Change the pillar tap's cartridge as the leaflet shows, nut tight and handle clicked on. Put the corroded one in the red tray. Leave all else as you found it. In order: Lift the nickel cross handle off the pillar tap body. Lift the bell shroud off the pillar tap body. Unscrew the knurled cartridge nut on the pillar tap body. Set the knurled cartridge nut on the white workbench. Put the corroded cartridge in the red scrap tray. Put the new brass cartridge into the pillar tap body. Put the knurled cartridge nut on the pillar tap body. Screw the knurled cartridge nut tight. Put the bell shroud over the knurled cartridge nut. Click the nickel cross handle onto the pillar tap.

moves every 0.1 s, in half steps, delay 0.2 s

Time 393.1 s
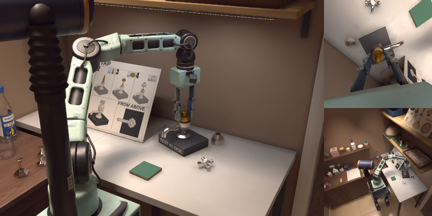C523 R520638568500600500410500457042e440574535

R500498500500608500500
R500498500500608500500
R498498499500604500500e499528513
R498498499500578500500
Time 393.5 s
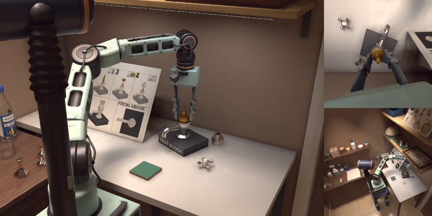C523 R521638568500600500407500537042e439580539

R500500500500548500500
R499502502500524500500
hold
hold
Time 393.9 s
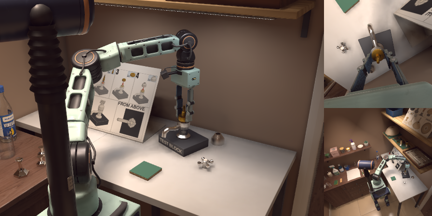C523 R521638568500600500442500581042e439584541

R497502501500502500517
hold
hold
R501500498
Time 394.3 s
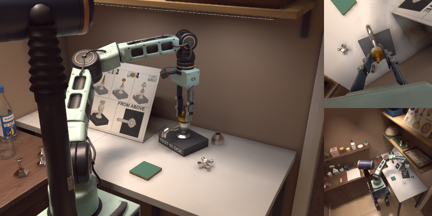C523 R520638568500600500445500583044e439584541

R501496498
R501482498
R500468500
R500464500504500500500
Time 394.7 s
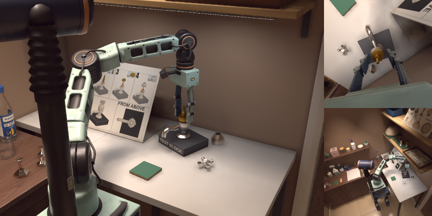C523 R520638568500600500445500584059e439584541

R501468498509500500500
R500472496521500500500e489476487
R501474494531500499500
R498476495535500499500
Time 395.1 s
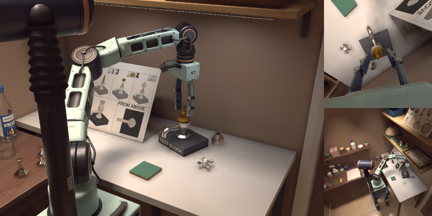C523 R520631568500600504445497584059e439580538

R500478496537500500500
R500480496532500500500
R505484496526500499516
R522490501516500500500
